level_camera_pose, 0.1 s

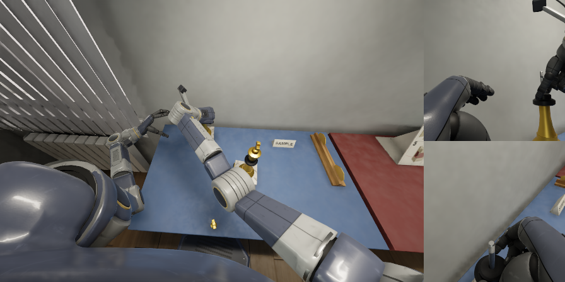R -41 504 530, -18 82 55, 96 1 29, 26, tips 16 18 125, 15 75 126, 7 44 71, -10 42 63, -22 40 56. L -223 531 494, 86 45 25, -18 71 -68, 96, tips 15 12 123, 21 -106 124, 4 -106 125, -13 -107 122, -28 -104 102. Base. Head 16 53. Camera 1474, 0 81 59, 100 0 0
R490626382482582555596501529026t500500500i500500500m500500500r500500500l500500500 L444633374586545525482571432096t500500500i500500500m500500500r500500500l500500500 B500500500 E500500

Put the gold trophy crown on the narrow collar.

R490626382482582555596501529025t499501500m500500502r501498502l501500502
